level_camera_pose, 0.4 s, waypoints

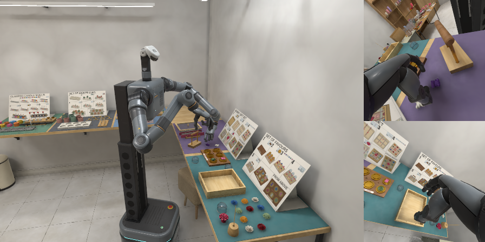R 121 519 1266, -1 100 -1, 100 1 -3, 63, tips 17 7 124, 27 86 125, 6 86 125, -13 40 66. L 215 822 1717, 1 100 0, 46 0 89, 25, tips 17 -17 107, 27 -75 109, 6 -44 75, -13 -40 67. Base. Camera 871, 0 35 94, 100 1 0
R530630567499600499600501497063t500500500i500500500m500500500r500500500 L554705679501600500546500589025t500500500i500500500m500500500r500500500 B500500500

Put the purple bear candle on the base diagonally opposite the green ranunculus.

Ri500501500 L553718681501600500552500586026r500499500
